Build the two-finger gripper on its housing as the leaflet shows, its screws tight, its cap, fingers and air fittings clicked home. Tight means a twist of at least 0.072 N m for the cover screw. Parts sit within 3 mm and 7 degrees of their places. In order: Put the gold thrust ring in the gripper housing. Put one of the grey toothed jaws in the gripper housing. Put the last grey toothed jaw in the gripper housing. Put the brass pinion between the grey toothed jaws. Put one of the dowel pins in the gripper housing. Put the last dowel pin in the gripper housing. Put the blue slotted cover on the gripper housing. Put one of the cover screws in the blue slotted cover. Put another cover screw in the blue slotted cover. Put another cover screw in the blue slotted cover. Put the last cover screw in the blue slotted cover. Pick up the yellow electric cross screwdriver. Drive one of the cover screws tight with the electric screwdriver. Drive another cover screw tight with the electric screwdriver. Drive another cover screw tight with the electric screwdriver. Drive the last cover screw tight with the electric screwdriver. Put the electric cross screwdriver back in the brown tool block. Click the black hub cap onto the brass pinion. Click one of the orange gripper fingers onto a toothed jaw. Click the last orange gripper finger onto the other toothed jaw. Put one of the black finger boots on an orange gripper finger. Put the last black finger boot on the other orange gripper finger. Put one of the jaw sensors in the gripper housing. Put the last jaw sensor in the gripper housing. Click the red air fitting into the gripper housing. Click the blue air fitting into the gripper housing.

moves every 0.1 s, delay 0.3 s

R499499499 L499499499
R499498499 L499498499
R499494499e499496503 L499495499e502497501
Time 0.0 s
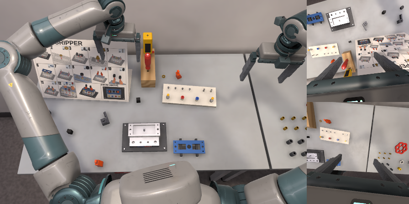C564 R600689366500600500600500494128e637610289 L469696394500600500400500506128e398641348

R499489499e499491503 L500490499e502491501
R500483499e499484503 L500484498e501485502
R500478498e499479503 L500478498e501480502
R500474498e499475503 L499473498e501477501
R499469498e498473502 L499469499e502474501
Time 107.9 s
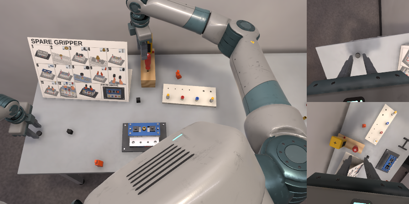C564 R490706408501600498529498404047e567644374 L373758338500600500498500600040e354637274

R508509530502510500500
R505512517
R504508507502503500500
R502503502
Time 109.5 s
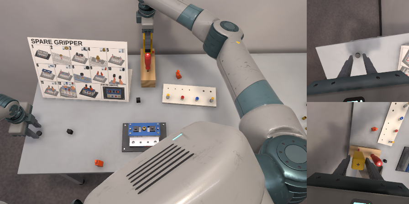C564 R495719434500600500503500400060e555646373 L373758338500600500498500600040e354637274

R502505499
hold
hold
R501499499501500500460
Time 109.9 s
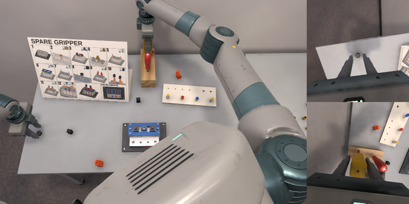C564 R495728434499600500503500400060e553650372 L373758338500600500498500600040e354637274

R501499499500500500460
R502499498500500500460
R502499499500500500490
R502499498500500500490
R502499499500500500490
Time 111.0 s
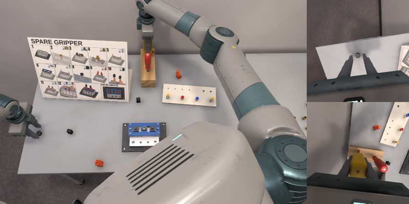C564 R495728434499600500503500400042e553650372 L373758338500600500498500600040e354637274

R502444499
R505436497500499500500e510470508
R522445493500492500500e526475508
R543463487500485500500e549486504
R556480477500479500500e565497499
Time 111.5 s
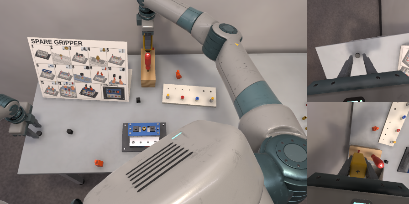C564 R495720435499600500503500400042e556647373 L373758338500600500498500600040e354637274

R557489465499477500500e568502494
R548494452499476500500e564504490
R537497443498476500500e557505487
R524500436498476499500e546506487
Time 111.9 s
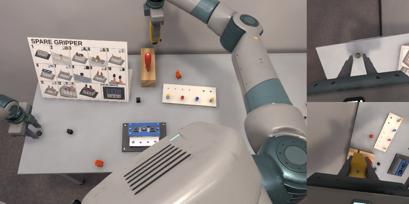C564 R505705431499600502517502401042e572641375 L372758338500600500498500600040e354637274

R513502432498476499500e535507488
R503503430499476499500e525507490
R497504430499476500500
R492505431499476500500
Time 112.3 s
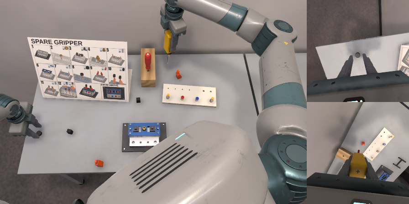C564 R520704414499600501544502410042e594642371 L373758338500600500498500600040e354637274

R488505431498476500500
R485506432498476499500
R482506432499476499500
R481506433499476500500e481512503
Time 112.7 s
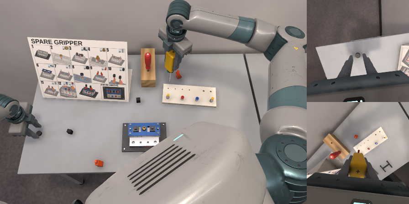C564 R520706391499600502567502426042e602645367 L373758338500600500498500600040e354637274

R481506434499476500500e477511504
R482506440499478500500e475510505
R484505446499480500500
R487504456499484500500
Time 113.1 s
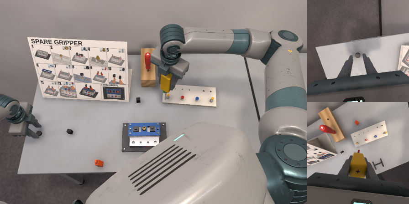C564 R515708371500600501583500445042e599649367 L373758338500600500498500600040e354637274

R491503465499488500500
R495501478500493500500
hold
hold
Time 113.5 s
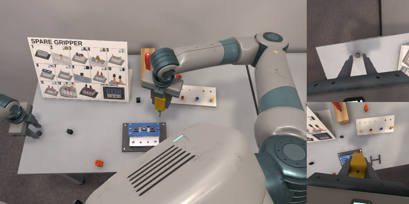C564 R508711349500600501595500470042e590652369 L373758338500600500498500600040e354637274

hold
hold
R501501499
R501504498
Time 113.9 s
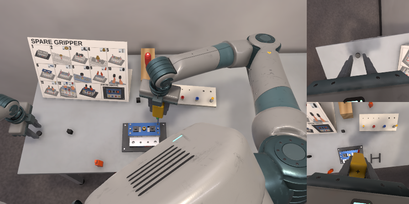C564 R507711344500600501597500476042e587654369 L373758338500600500498500600040e354637274

R501508498
R501509498
R501510499
R501510499
R501508499
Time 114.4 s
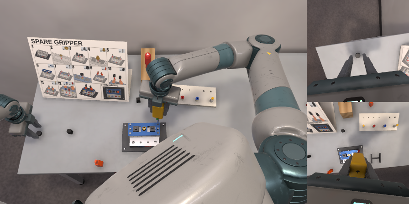C564 R507713344500600501597500476042e587655368 L373758338500600500498500600040e354637274

R502506499
R502505499
R502504499
hold
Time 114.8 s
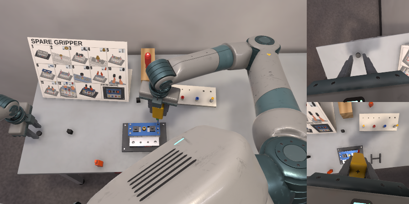C564 R506713344500600501597500476042e587655368 L373758338500600500498500600040e354637274

hold
R501503498
hold
hold
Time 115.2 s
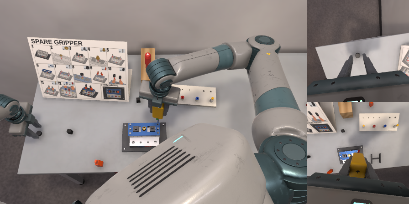C564 R507713344500600501597500476042e587655368 L373758338500600500498500600040e354637274

R501503499
R501504499
hold
R502503498499501501500
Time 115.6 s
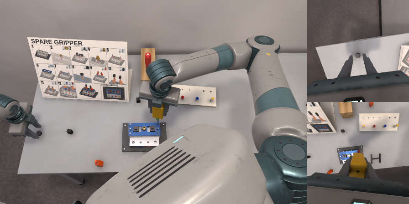C564 R506713344500600501597500476042e587655368 L373758338500600500498500600040e354637274

hold
R501504499
hold
hold
